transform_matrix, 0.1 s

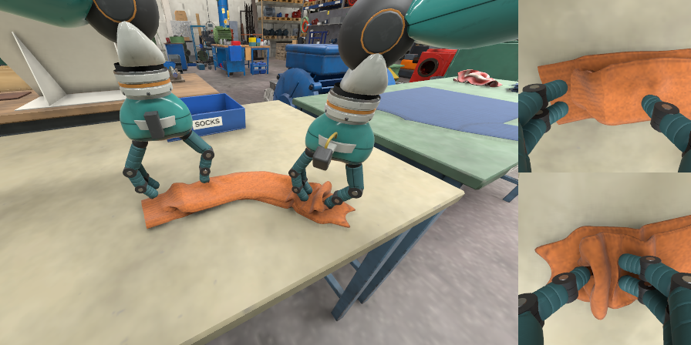R 441 -107 22, 3 6 -100, 52 85 7, 26, tips 0 -22 145, 12 21 146, -12 21 146. L 454 143 46, 0 0 -100, 33 -94 0, 70, tips 0 44 146, 12 -42 147, -12 -43 147. Base. Head 0 36. Camera 196 0 252, 81 0 -59, 0 -100 0
right matrix: -0.854 0.519 0.031 0.441 0.520 0.852 0.059 -0.107 0.005 0.066 -0.998 0.022; gripper: 0.026; thumb: 0.000 -0.022 0.145; index: 0.012 0.021 0.146; middle: -0.012 0.021 0.146
left matrix: 0.943 0.333 0.001 0.454 0.333 -0.943 -0.003 0.143 0.000 0.003 -1.000 0.046; gripper: 0.070; thumb: 0.000 0.044 0.146; index: 0.012 -0.042 0.147; middle: -0.012 -0.043 0.147
base: 0.000 0.000 0.000
head: -0.001 0.629

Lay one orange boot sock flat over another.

right matrix: -0.854 0.519 0.030 0.440 0.520 0.852 0.059 -0.109 0.005 0.066 -0.998 0.021; gripper: 0.034; thumb: 0.000 -0.027 0.145; index: 0.012 0.026 0.146; middle: -0.012 0.026 0.146
left matrix: 0.937 0.349 0.001 0.454 0.349 -0.937 -0.003 0.145 0.000 0.003 -1.000 0.051; thumb: 0.000 0.043 0.146; index: 0.012 -0.043 0.147; middle: -0.012 -0.043 0.146
